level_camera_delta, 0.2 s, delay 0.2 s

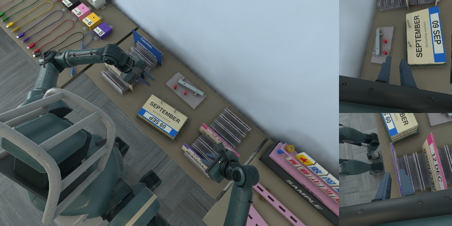R 179 859 111, -36 86 35, 69 0 72, 20. L -49 870 445, 64 76 -12, -64 45 -62, 20. Base. Camera 1807, 4 95 32, 100 -4 0

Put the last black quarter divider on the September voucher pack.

R500500500 L442495581477496527500 B500500500
